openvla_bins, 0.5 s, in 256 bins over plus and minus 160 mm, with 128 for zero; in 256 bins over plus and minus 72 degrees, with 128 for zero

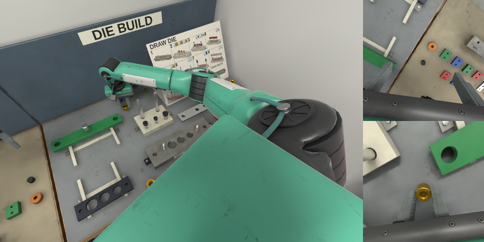R -272 -75 859, 0 61 80, -96 21 -16, 27. L -494 104 461, 0 60 80, -57 66 -50, 110. Base. Head -47 53. Camera 685, 0 -60 -80

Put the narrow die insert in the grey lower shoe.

159 167 58 128 139 143 1 128 128 128 128 128 128 255 128 128 128 128 128
